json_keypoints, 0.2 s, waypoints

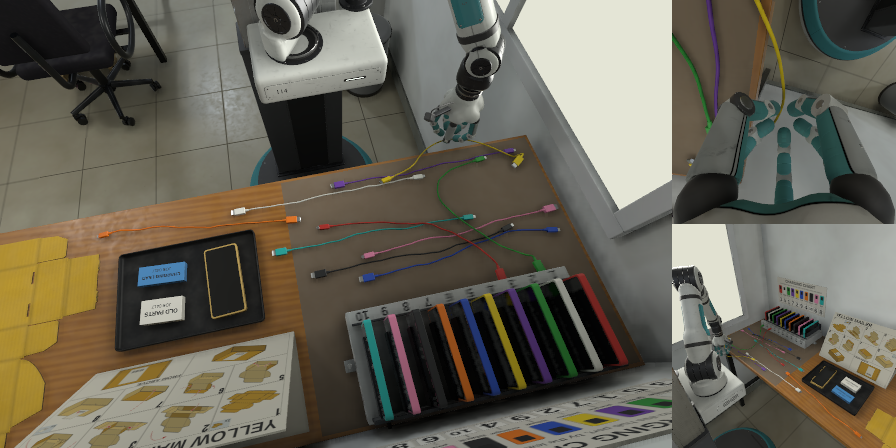R 293 372 835, 0 0 -100, -79 61 0, 25, tips 0 -21 145, 19 -6 145, 12 16 145, -12 16 145, -20 -6 145. Base. Camera 808 -36 1599, -38 6 -92, 20 98 -2
{"arm": {"points": [292.6, 371.3, 954.7, 310.9, 357.9, 834.7, 275.4, 385.5, 834.6], "thumb": [0.0, -21.1, 145.4], "index": [19.1, -6.2, 144.8], "middle": [12.1, 16.3, 144.7], "ring": [-11.7, 16.3, 144.7], "little": [-19.8, -6.4, 144.6]}, "base": [0.0, 0.0, 0.000]}

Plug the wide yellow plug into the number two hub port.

{"arm": {"points": [292.7, 371.6, 941.7, 309.4, 359.3, 821.7, 277.0, 384.4, 821.6], "thumb": [0.0, -18.1, 143.4], "index": [15.1, -5.2, 142.8], "middle": [9.1, 12.3, 142.7], "ring": [-8.7, 12.3, 142.7], "little": [-15.8, -5.4, 142.6]}, "base": [-0.1, 0.1, 0.000]}
